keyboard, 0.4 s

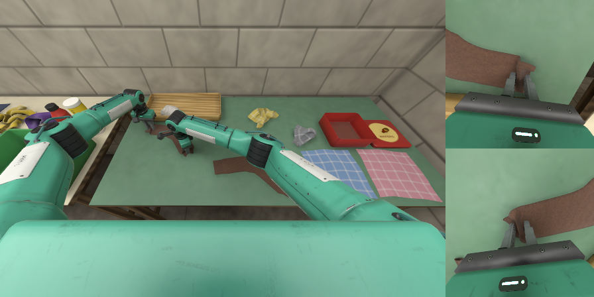R -190 647 455, 0 100 1, -47 -1 88, 20. L -428 647 616, 0 100 0, -100 0 7, 20. Base. Head 0 54. Camera 662, 0 81 58, 100 0 0

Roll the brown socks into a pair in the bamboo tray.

R> a2 w4 x10 L> d5 s1 x10
